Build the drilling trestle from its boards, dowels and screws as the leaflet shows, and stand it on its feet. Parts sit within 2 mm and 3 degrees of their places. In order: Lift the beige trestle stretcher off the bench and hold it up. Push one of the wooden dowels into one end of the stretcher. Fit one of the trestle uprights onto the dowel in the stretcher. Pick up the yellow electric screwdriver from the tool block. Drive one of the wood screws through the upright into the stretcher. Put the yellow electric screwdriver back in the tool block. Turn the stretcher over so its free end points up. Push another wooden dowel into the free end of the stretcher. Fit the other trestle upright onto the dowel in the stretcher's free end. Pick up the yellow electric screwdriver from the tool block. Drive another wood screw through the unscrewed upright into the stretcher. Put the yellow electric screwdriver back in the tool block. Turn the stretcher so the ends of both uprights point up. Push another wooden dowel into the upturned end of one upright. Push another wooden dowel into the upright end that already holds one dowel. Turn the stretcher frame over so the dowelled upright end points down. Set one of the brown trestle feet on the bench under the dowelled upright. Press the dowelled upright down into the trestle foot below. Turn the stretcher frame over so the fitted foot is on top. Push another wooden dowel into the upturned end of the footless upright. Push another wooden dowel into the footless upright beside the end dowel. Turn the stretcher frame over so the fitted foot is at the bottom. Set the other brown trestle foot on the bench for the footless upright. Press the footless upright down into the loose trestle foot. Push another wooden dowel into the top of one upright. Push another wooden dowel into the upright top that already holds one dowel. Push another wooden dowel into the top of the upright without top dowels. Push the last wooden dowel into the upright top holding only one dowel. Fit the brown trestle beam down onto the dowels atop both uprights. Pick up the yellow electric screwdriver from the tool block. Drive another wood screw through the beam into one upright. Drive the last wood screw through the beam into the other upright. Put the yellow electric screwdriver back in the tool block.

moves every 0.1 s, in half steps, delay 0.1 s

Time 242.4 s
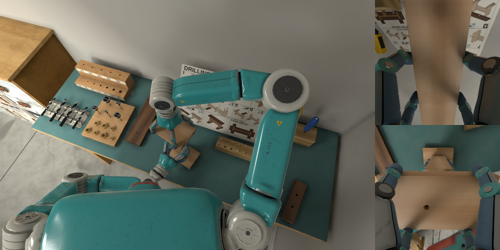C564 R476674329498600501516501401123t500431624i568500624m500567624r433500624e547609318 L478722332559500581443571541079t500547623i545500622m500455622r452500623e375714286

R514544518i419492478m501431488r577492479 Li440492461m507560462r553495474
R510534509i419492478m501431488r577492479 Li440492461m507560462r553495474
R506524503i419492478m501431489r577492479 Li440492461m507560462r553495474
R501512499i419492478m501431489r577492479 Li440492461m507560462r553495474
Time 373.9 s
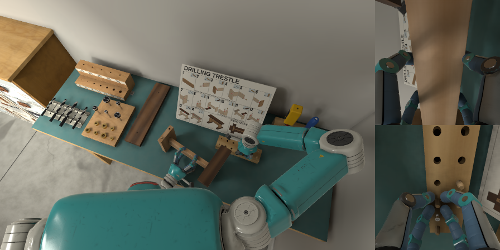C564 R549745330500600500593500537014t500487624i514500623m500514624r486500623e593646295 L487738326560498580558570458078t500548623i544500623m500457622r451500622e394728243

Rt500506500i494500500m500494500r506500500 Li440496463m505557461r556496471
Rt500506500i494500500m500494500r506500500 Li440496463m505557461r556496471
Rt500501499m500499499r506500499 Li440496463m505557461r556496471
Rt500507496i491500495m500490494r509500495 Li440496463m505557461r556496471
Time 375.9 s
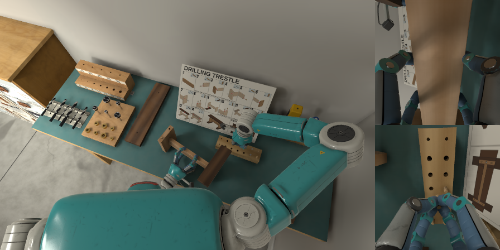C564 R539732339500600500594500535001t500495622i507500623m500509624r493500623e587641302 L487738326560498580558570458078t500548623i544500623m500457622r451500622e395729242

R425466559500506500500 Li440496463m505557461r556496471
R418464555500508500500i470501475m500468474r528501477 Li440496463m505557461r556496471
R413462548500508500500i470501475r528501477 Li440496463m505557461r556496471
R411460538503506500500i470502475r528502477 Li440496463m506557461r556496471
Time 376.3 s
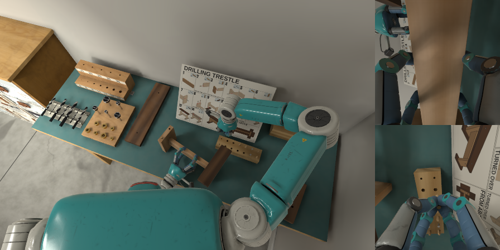C564 R522725351500600499596500529001t500495622i507500623m500509623r493500623e574641314 L487738326560498580558570458078t500548623i544500623m500457622r451500622e395729242

R409462528503506500500i470502475r528502477 Li440496463m506557461r556496471
R405462519500506500500i470502475r528502477 Li440496463m506557461r556496471
R404462510500506500500i470502475r528502477e428486535 Li440496463m506557461r556496471
R404462499501508501500i470502475r528502477 Li440496463m506557461r556496471
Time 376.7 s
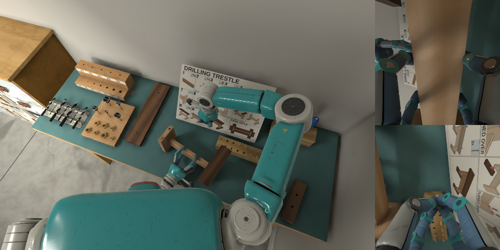C564 R502717357500600500597500525001t500495622i507500623m500509623r493500623e559639323 L487738326560498580558570458078t500548623i544500623m500457622r451500622e395729243

R406464490501508501500i470502475r528502477 Li440496463m506557461r556496471
R410466483500506500500i470502475r528502477 Li440496463m506557461r556496471
R411466479500506500500i470502475r528502477 Li440496463m506557461r556496471
R414470476500506500500t500519487i470502475r528502477 Li440496463m506557461r556496471
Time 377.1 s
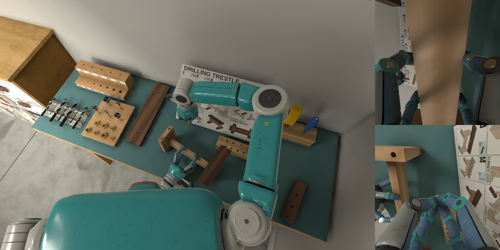C564 R481710356500600500598500520001t500495622i507500623m500509623r493500623e544637328 L487738326560498580558570458078t500548623i544500623m500457622r451500622e394729243

R420478476500506500500i470502475r528502477 Li440496463m506557461r556496471
R438490479i470502475r528502477 Li440496463m506557461r556496471
R458502484501502501500i470502474m501468474r528503477 Li440496463m506557461r556496471
R478510491501502501500i470503474r528503477 Li440496463m506557461r556496471
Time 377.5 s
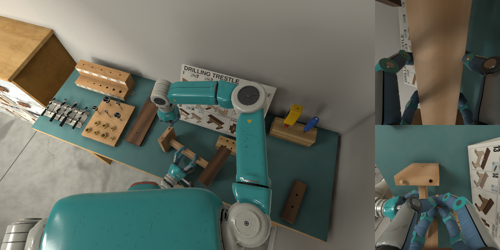C564 R466707351500600500599500516001t500494623i507500623m500509623r493500623e532636329 L486738326560498580558570458078t500548623i544500623m500457622r451500622e395729243

R493510496i470503474r528503477 Li440496463m506557461r556496471
Ri470503475m501468474r528503477 Li440496463m506557461r556496471
R501500499i470503475m501468474r528503477 Li440496463m506557461r556496471
Ri470503475m501468474r528503477 Li440496463m506557461r556496471
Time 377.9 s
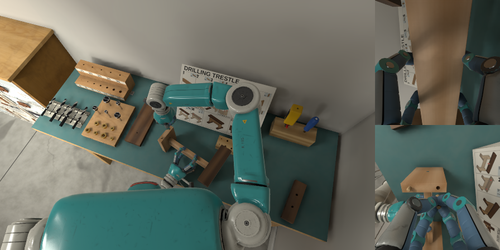C564 R464709350500600500599500516001t500494623i507500623m500509623r493500623e531637330 L487738326560498580558570458078t500548623i544500623m500457622r451500622e395729243

Ri470503475m501468474r528503477 Li440496463m506557461r556496471
Ri470503475m501468474r528503477 Li440496463m506557461r556496471
R499502499i470503475m501468474r528503478 Li440496463m506557461r556496471
R499506499i470503475r528503478 Li440496463m506557461r556496471
R499506499i470503475m501468473r528503477 Li440496463m506557461r556496471
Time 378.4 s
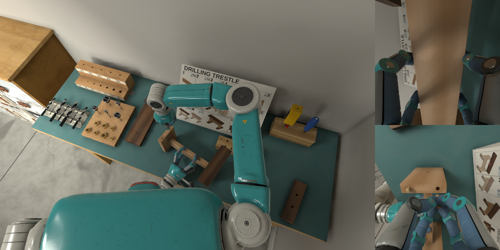C564 R464710351500600500599500516001t500494623i507500623m500509623r493500623e531638330 L487738326560498580558570458078t500548623i544500623m500457622r451500622e395729243

R499506499i470503474m501468473r528503477 Li440496463m506557461r556496471
R499506499i470503474m501468473r528503477 Li440496463m506557461r556496471
R499506499i470503474r528503477 Li440496463m506557461r556496471
R499506499t500519487i470503474r528503477 Li440496463m506557461r556496471
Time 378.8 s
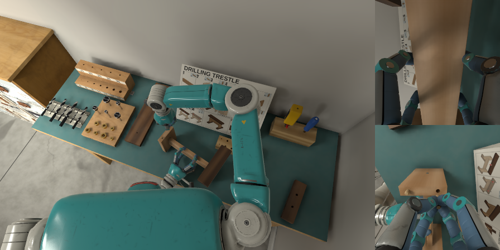C564 R464711351499600500599501515001t500494623i507500623m500509623r493500623e531639330 L487738326560498580558570458078t500548623i544500623m500457622r451500622e395729243

R500506497i470503474m501468473r528503477 Li440496463m506557461r556496471
R500506497i470503474m501468473r528503477 Li440496463m506557461r556496471
R500508500i470503474m501468473r528503477 Li440496463m506557461r556496471
R500508500i470503474m501468473r528504477 Li440496463m506557461r556496471
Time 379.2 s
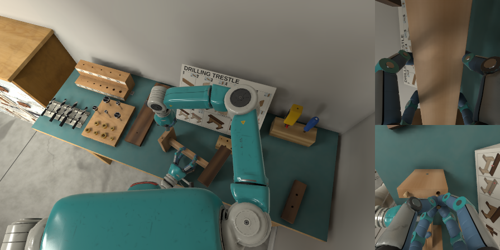C564 R463714351499600500599501516001t500494623i507500623m500509623r493500623e530640330 L487738326560498580558570458078t500548623i544500623m500457622r451500622e394729243

R500508497t500518487i470503474m501468473r528504477 Li440496463m506557461r556496471
R500508497i470503474m501468473r528504477 Li440496463m506557461r556496471
R500508497i470503474m501468473r528504477 Li440496463m506557461r556496471
R501508499i470504474m501468473r528504477 Li440496463m506557461r556496471
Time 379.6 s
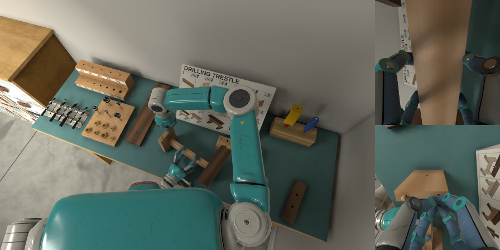C564 R463716351500600500599500516001t500494623i507500623m500509623r493500623e530642330 L487738326560498580558570458078t500548623i544500623m500457622r451500622e394729243

R501510499i470504474m501468473r528504477 Li440496463m506557461r556496471
R501512499i470504474r528504477 Lt500455484i440496463m506557461r556496471
R501514499i470504475m501468474r528504478 Li440496463m506557461r556496471
R500498500i470504475m501468474r528504478 Li440496463m506557461r556496471
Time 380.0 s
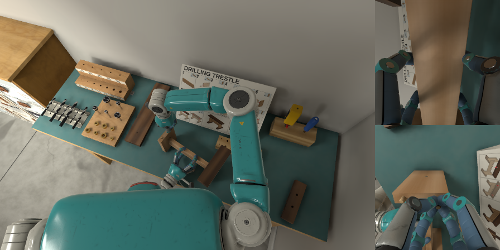C564 R463717351499600501599501516001t500494623i507500623m500509623r493500623e530643330 L487738326560498580558570458078t500548623i544500623m500457622r451500622e394729243

Rt500518488i470504475m501468474r528504477 Li440496463m506557461r556496471
Ri470504475m501468474r528504477 Li440496463m506557461r556496471
R500496497i470504475m501468474r528504477 Li440496463m506557461r556496471
Ri470504475m501468474r528504477 Li440496463m506557461r556496471
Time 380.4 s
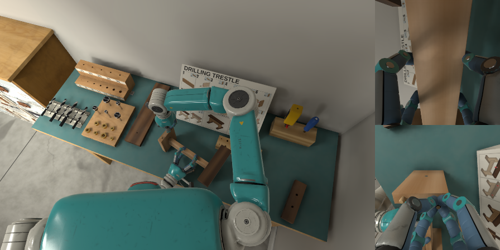C564 R463717351500600500599500516001t500494623i507500623m500509623r493500623e530643330 L487738326560498580558570458078t500548623i544500623m500457622r451500622e394729243

Ri470504475m501468474r528504477 Li440496463m506557461r556496471
Rt500517489i472502478m501470477r526502480 Li440496463m506557461r556496471
Rt500508496i486502492m500485492r513502493 Li440496463m506557461r556496471
R501498499t500499500i501500500m500501500r499500500 Li440496463m506557461r556496471
Rt500498500i502500500m500502500r498500500 Li440496464m506557461r556496472
R500498497t500497499i502500499m500503499r497500499 Li440496464m506557461r556496472
R500496497t500497499i503500499m500503499r497500499 Li440496463m506557461r556496471
R499494499t500490500i509500500m500509500r491500500 Li440496463m506557461r556496471
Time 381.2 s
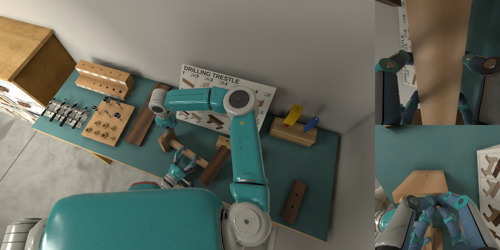C564 R464717351499600500599500516007t500491623i510500623m500512623r490500623e530642330 L487738326560498580558570458078t500548623i544500623m500457622r451500622e395729243

R501486499t500483500i519500499m500517500r483500500 Li440496464m506557461r556496472
R503478497t500477500i523500500m500523500r477500500 Li440496464m506557461r556496472
R506476500t500482500m500517500r481500500 Li440496464m506557461r556496472
R508478500i511500501 Li440496464m506557461r556496472
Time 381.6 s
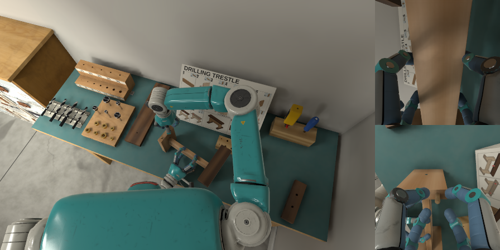C564 R464713351499600500599501515048t500469623i530500623m500531623r471500623e531640330 L487738326560498580558570458078t500548623i544500623m500457622r451500622e395729243

R516484501 Li440496464m506557461r556496472
R523490502 Li440496464m506557461r556496472
R527494503 Li440496464m506557461r556496472
R528498501 Li440496464m506557461r556496472
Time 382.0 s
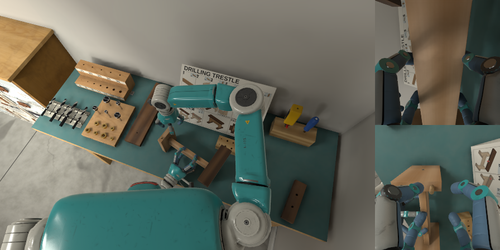C564 R469711352499600500599501516056t500465623i534500623m500535623r465500623e535639329 L487738326560498580558570458078t500548623i544500623m500457622r451500622e395729243

R523500502 Li440496464m506557461r556496472
R516500501 Li440496464m506557461r555496472
R508500500 Li440496464m506557461r556496472
Li440496464m506557461r555496472
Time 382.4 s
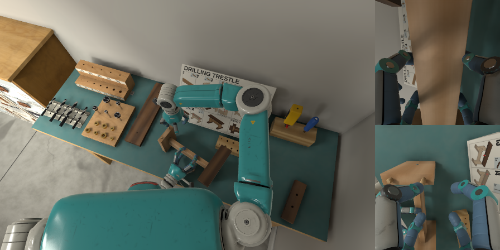C564 R472712352499600500599501516056t500465623i534500623m500535623r465500623e539639329 L487738326560498580558570458078t500548623i544500623m500457622r451500622e395729243

Li440496464m506557461r555496472
Li440496464m506557461r555496472
Li440496464m506557461r555496472
R500500497 Li440496464m506557461r555496472
R500506497 Li440496464m506557461r555496472
R500512497 Li440496464m506557461r555496472
R501512499 Li440496464m506557461r555496472
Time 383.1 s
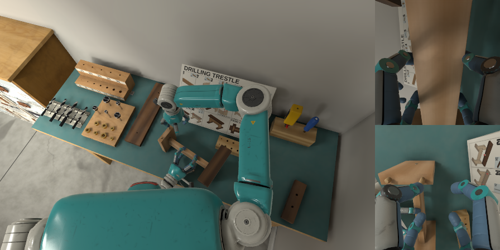C564 R473713352499600500599500516056t500465623i534500623m500535623r465500623e539640329 L487738326560498580558570458078t500548623i544500623m500457622r451500622e395729243

R501512499 Li440496464m506557461r556496472
R501518499 Li440496464m506557461r556496472
R504524498 Li440496464m506557461r556496472
R504528498 Li440496464m506557461r556496472
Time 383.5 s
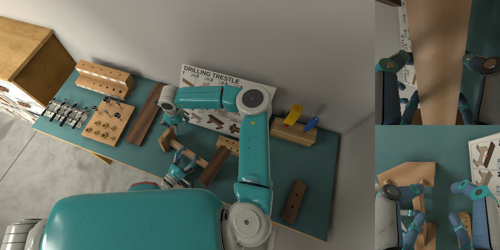C564 R472714352498600501599502516054t500467622i534500623m500535623r465500623e539641329 L487738326560498580558570458078t500548623i544500623m500457622r451500622e394729243

R506532500t500497502 Li440496464m506557461r556496472
R507534498t500496503 Li440496464m506557461r556496472
R507536498t500495503 Li440496464m506557461r556496472
R508536500t500494504 Li440496464m506557461r556496472
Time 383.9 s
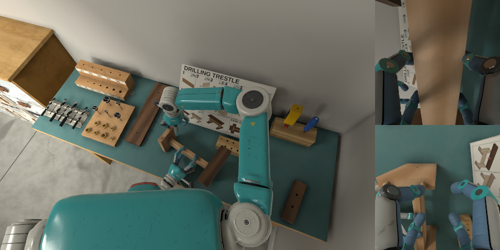C564 R472716352496600501599504516053t500468621i534500623m500535623r465500623e539642329 L486738326560498580558570458078t500548623i544500623m500457622r451500622e394729243

R508536500t500493504 Li440496464m506557461r556496472
Rt500492505 Li440496464m506557461r556496472
Rt500491505 Li440496464m506557461r556496472
Rt500490505 Li440496464m506557461r556496472
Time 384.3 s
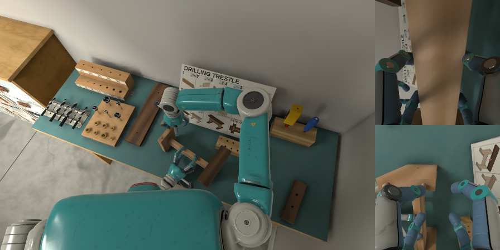C564 R471717352495600501599505516052t500469622i534500623m500535623r465500623e540643329 L486738326560498580558570458078t500548623i544500623m500457622r451500622e394729243

Rt500489504 Li440496464m506557461r556496472
R508536500t500489504 Li440496464m506557461r556496472
R508538500t500488504 Li440496464m506557461r556496472
R508540500t500487504 Li440496464m506557461r556496472
R508540500 Li440496464m506557461r556496472
R508542500498502487500t500486504 Li440496464m506557461r556496472
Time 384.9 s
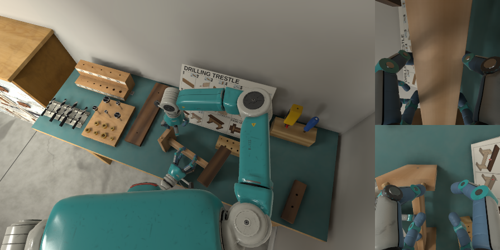C564 R471717352494600501599505516053t500468622i534500623m500535623r465500623e540643329 L486738326560498580558570458078t500548623i544500623m500457622r451500622e394729243

Rt500486504 Li440496464m506557461r556496472
R507542498t500485504 Li440496464m506557461r556496472
Li440496464m506557461r556496472
Rt500484504 Li440496464m506557461r556496472
Li440496464m506557461r556496472
Rt500483504i502500500m500502500r499500500 Li440496464m506557461r556496472
R507524498t500473502i510500500m500510500r490500500 Li440496464m506557461r556496472
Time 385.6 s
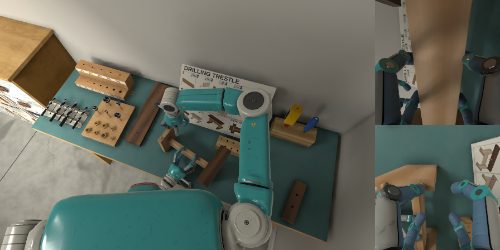C564 R472717352495600501599505516054t500467622i534500623m500535623r465500623e540643329 L486738326560498580558570458078t500548623i544500623m500457622r451500622e394729243

R507500498t500462499i519500500m500518500r482500501 Li440496464m506557461r556496472
R503490497t500451494i525500500m500525500r475500500 Li440496464m506557461r555496472
R497480497t500469494i528500500m500528500r472500500 Li440496464m506557461r555496472
R498474496t500486497i527500497m500527497r473500497 Li440496464m506557461r555497472
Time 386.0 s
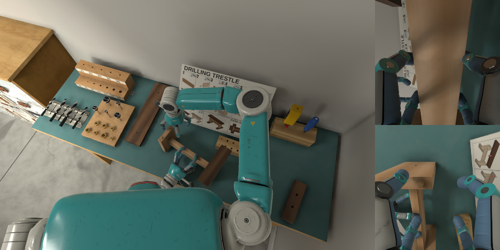C564 R473717352498600499599502515103t500433623i550500624m500549624r450500624e539642329 L487738326560498580558570458078t500548623i544500623m500457622r451500622e395729243

R501468499t500501501 Li440496464m506557461r555497472
R522466496t500505502 Li440496464m506557461r555497472
R553466489500498500500m500504499 Li440496464m506557461r555497472
R580472483 Li440496464m506557461r555497472
